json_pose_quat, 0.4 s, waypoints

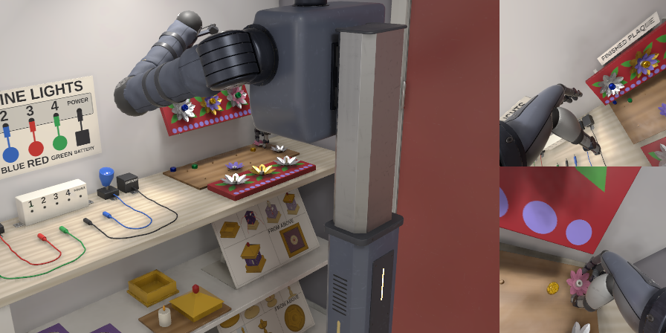R 674 -450 25, 6 12 -99, 94 -35 2, 31, tips 15 15 124, 15 78 126, 6 44 74, -10 40 66, -22 39 59. L 591 -17 314, 0 0 -100, -100 0 0, 96, tips 15 12 123, 21 -106 124, 4 -106 125, -13 -107 122, -28 -104 102. Base. Camera -789 971 683, 69 -64 -35, -69 -73 -2
{"right": {"position": [0.674, -0.450, 0.025], "rotation": [0.032, -0.820, -0.569, -0.060], "gripper": 0.031, "thumb": [0.015, 0.015, 0.124], "index": [0.015, 0.078, 0.126], "middle": [0.006, 0.044, 0.074], "ring": [-0.010, 0.040, 0.066], "little": [-0.022, 0.039, 0.059]}, "left": {"position": [0.591, -0.017, 0.314], "rotation": [0.000, 0.707, -0.707, 0.000], "gripper": 0.096, "thumb": [0.015, 0.012, 0.123], "index": [0.021, -0.106, 0.124], "middle": [0.004, -0.106, 0.125], "ring": [-0.013, -0.107, 0.122], "little": [-0.028, -0.104, 0.102]}, "base": [0.000, 0.000, 0.000]}

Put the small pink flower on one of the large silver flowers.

{"right": {"position": [0.671, -0.448, 0.061], "rotation": [0.031, -0.822, -0.565, -0.060], "gripper": 0.016, "thumb": [0.015, 0.018, 0.124], "index": [0.015, 0.075, 0.126], "middle": [0.006, 0.044, 0.071], "ring": [-0.010, 0.040, 0.064], "little": [-0.021, 0.039, 0.058]}, "left": {"position": [0.590, -0.017, 0.314]}, "base": [0.000, 0.000, -0.001]}
